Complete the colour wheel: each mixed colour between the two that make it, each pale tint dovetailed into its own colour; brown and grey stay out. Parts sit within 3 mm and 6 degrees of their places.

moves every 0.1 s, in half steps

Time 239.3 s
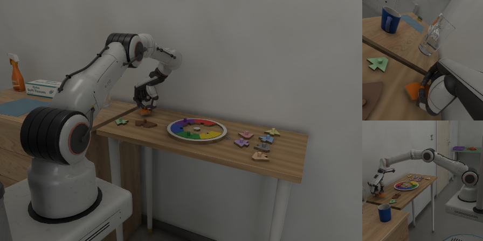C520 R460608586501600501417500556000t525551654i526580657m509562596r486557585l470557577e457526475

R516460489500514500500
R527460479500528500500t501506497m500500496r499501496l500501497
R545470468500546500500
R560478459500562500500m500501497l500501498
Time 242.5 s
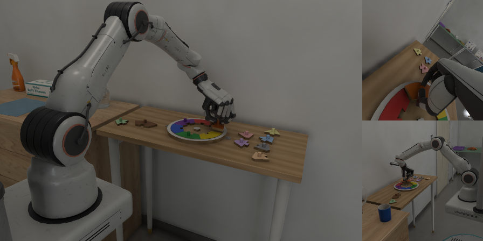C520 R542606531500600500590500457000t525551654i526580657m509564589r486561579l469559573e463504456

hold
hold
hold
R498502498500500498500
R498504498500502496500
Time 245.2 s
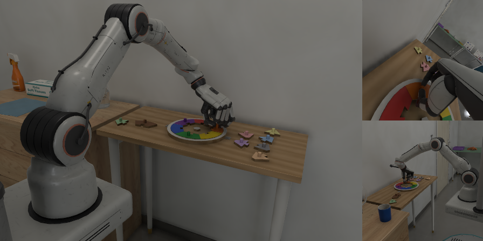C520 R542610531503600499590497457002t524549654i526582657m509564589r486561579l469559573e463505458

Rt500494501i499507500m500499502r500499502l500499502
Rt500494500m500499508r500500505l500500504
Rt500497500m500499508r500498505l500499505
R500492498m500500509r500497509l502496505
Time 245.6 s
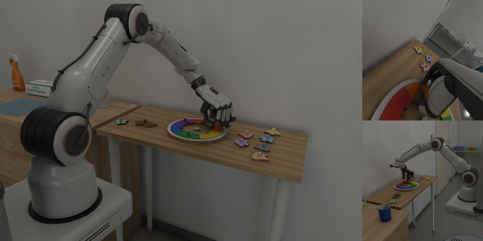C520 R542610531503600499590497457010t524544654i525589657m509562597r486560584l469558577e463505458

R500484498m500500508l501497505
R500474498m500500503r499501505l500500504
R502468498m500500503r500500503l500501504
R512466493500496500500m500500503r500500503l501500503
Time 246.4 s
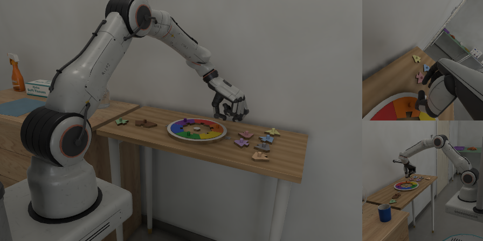C520 R555601526501600500595499470010t524545654i525589657m509562605r486557594l470555584e465501451

R594508460500468502500
R579514467500474502500
R557516476502482500500
R531518485
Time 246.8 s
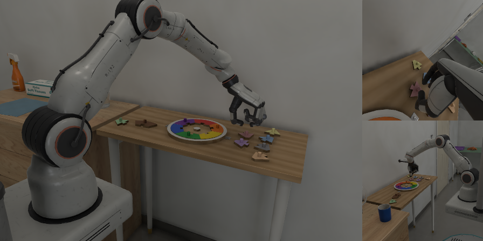C520 R570604519499600500599501487010t524545654i525589657m509562605r486557594l470555584e473502447

R512518493502496498500
R500512500
R498508498
R498504498
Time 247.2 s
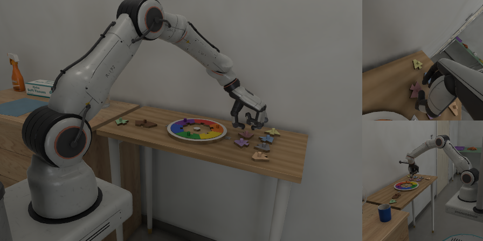C520 R571607519500600500599500488010t524545654i525589657m509562605r486557594l470555584e474502446

hold
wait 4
R498498500
hold
hold
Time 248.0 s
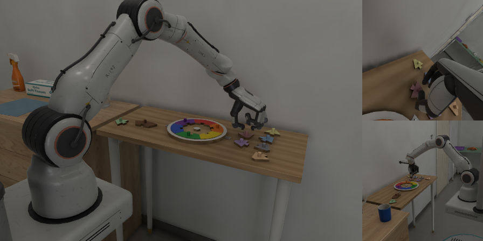C520 R571607519500600500599500488010t524545654i525589657m509562605r486557594l470555584e474502447

hold
R498506498
R498512498
R498516500
R498516500t500502501i500497500
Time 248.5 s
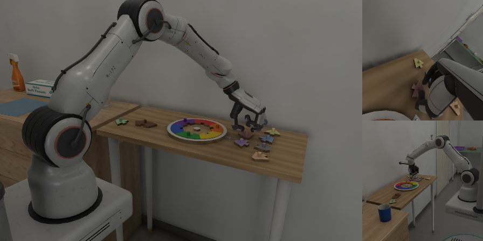C520 R571610519500600500599500488010t524545654i525589657m509562605r486557594l470555584e474503447

R498514498t500504501i500495500
R500508498t500504500
Rt500504500i501495500
Rt500503500i501495500
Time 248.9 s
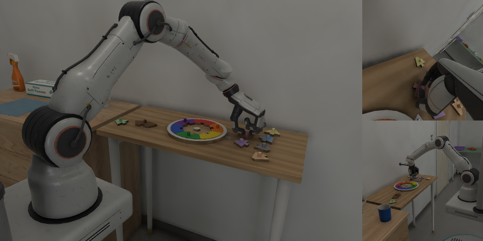C520 R571612519500600500599500488003t524549655i525585657m509562605r486557594l470555584e475504448

Ri501495500
Rt500503500i500495500
Rt500500499i500498499r500500499
Rt501503497i501496497m500500497r500501497l500501498
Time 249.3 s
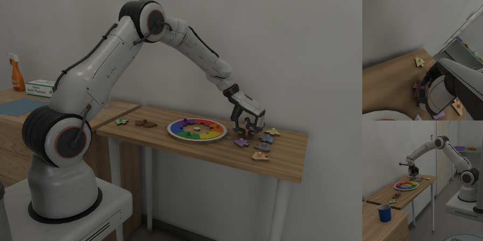C520 R571612519500600500599500488000t524550655i526581658m509562605r486557594l470555584e475504448

Rt501506496i501494495m500499495r500500496l501500496
Rr500500496l501501496
Rt501507497i501494497m500500495r500500496l501501496
R498492498t501507498i501494498m500500495r500500496l501501496
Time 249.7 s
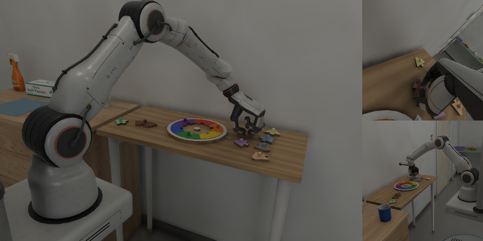C520 R571612519500600500599500488000t524551653i526580656m509561600r486557589l470556580e475504448

R498484498r500501496
R498472500m500500496r500501496l500501497
R494466500498502500500i501493497m500500496r499501496l500501497
R478462507498506500500
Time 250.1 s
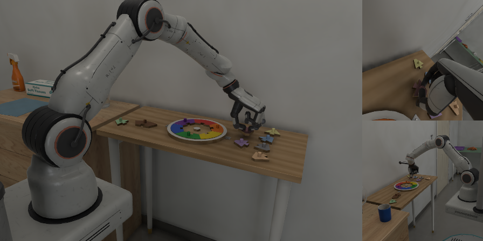C520 R570607519500600500599500487000t525551654i526580656m509562594r486558584l470558576e473502447

R459464516500508500500m500501496r499501496l500501497
R429470529500514500500
R402480540500520500500
R384490547500524500500m500502498r500502499l500501499
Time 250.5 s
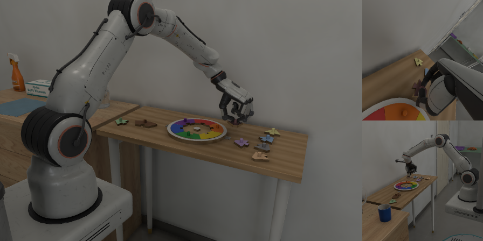C520 R556601526501600501597500477000t525551654i526580657m509562590r486559580l469559573e466500449

R376496549498526500500
R382504547498526500500
R392508545498522500500
R419512534498516502500
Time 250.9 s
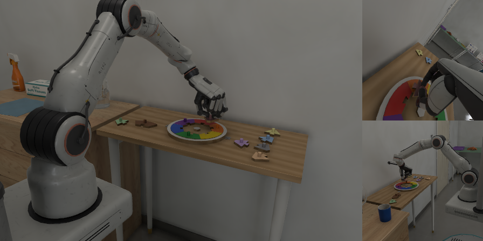C520 R532601536502600500591498460000t525551654i526580657m509564589r486560580l469560572e457502456

R445516520500512504500
R474518509500506502500
R490516502
R498510498500500502500
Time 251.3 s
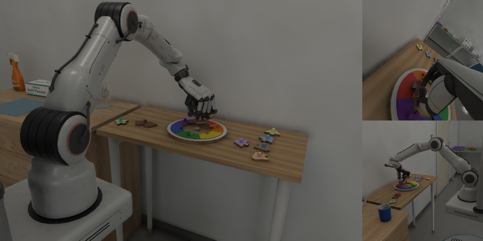C520 R524605540502600500589498455000t525551654i526580657m509564589r486560580l469560572e455505460

R500506498
R500504498
hold
hold
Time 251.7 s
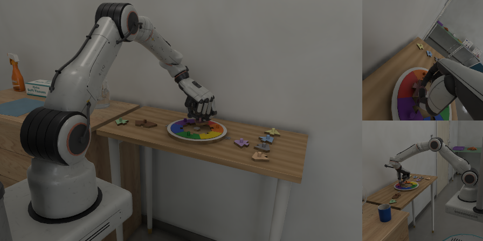C520 R524607540501600500589499455000t525551654i526580657m509564589r486560580l469560572e456505461

hold
hold
hold
R502498496
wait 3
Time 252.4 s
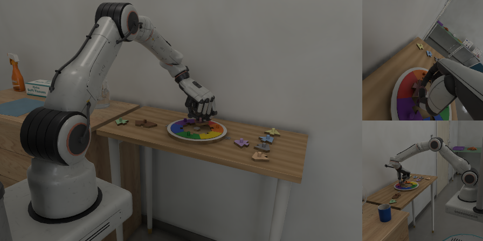C520 R524607540501600500589499455000t525551654i526580657m509564589r486560580l469560572e456505460

R500502498500500496500
R500504498498502494500
R500504496
R502504496500500498500
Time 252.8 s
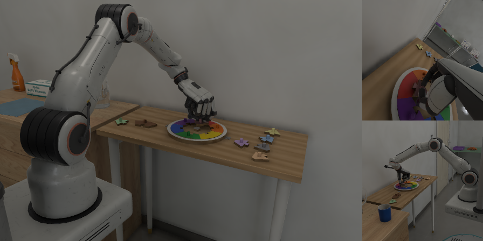C520 R524607539503600499589496454000t525551654i526580657m509564589r486560580l469560572e455506461

R504502494
R502502494
R502500496
hold
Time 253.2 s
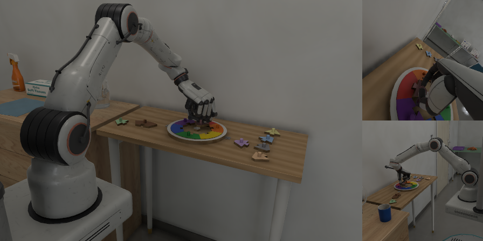C520 R525608539504600499589496454000t525551654i526580657m509564589r486560580l469560572e455505461

R498500498
hold
R498500500
R502500502
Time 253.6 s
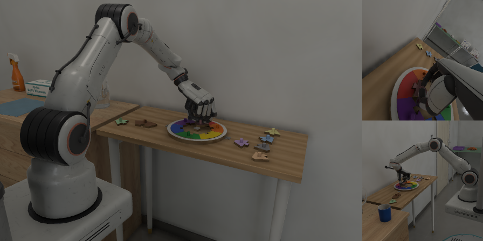C520 R524609539504600499589496454000t525551654i526580657m509564589r486560580l469560572e455506461

R502504500
R502506496
R500506496
R500504498
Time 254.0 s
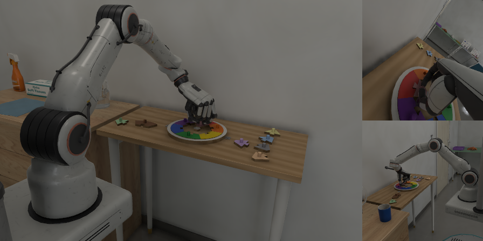C520 R525610539504600499589496454000t525551654i526580657m509564589r486560580l469560572e456506462

R500504498
hold
hold
Rt500504498i501495497r500501499
R500496496t500501499i500498499
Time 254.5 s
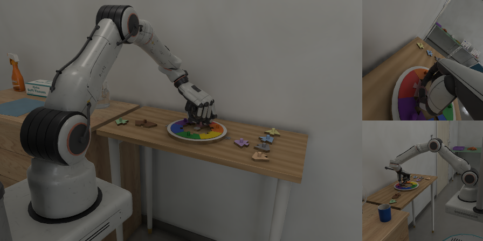C520 R525611539504600499589496454000t524551654i526580656m509564589r486560580l469560572e456506462

Rt500499500i500501500r500499500
R500496498t500499500r500499500
Rt501498500i500502500
Ri500502500
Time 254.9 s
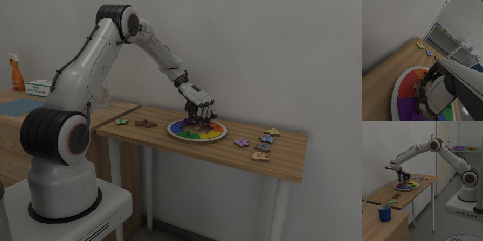C520 R524610539504600499589496454003t524549654i526582657m509564589r486560580l469560572e456506462

Rt500494501i499507500m500499503r500500502l500499502
Rt500495500i499507500m500499508r500499505
R500492498t499497500m500499508l501497507
R500484498m499500509r500498509l502496506
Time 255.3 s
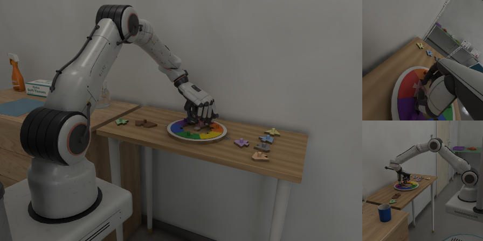C520 R524610539504600499589496454011t525544654i525589657m509563595r486559584l469558575e456506462

R500474498m499499508l501498507
R502468498m500500503r500499506l501499506
R512466497500498500500m500500503l500501504
R526470495500494500500m500500503r500500503l500500503
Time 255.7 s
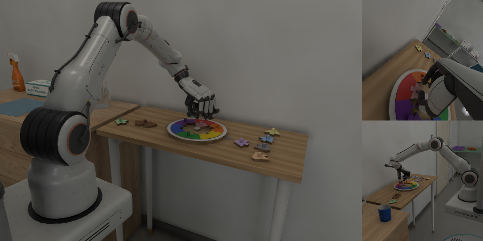C520 R525604539504600499589496455011t524544654i525590657m509563601r486557592l470555583e455504460

R556478492500488502500m500500503
R588486488500480502500m500500502
R615496483500474502500m500500502l501500500
R629500480502470502500
